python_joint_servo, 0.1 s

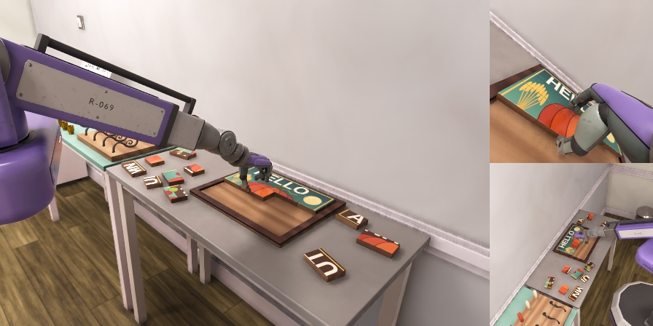R joints -21 63 67 -6 -14 6, 646 238 774, 21 6 -98, 92 33 21, 56, tips 15 12 122, 23 84 123, 7 83 123, -9 31 78, -18 32 70. Torso joints 692. Base. Camera 230 -632 1258, 36 84 -40, 92 -39 2
arm.servo_j([-0.364, 1.107, 0.067, -0.099, -0.245, 0.097])
arm.gripper.move(0.056)
arm.move_thumb(0.015, 0.012, 0.122)
arm.move_index(0.023, 0.084, 0.123)
arm.move_middle(0.007, 0.083, 0.123)
arm.move_ring(-0.009, 0.031, 0.078)
arm.move_little(-0.018, 0.032, 0.070)
torso.move(0.692)
base.move(0.000, 0.000, 0.000)

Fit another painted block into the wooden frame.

arm.servo_j([-0.415, 1.139, 0.056, -0.354, -0.310, 0.411])
arm.gripper.move(0.058)
arm.move_thumb(0.015, 0.010, 0.122)
arm.move_index(0.023, 0.086, 0.123)
arm.move_middle(0.007, 0.086, 0.123)
arm.move_little(-0.018, 0.033, 0.071)
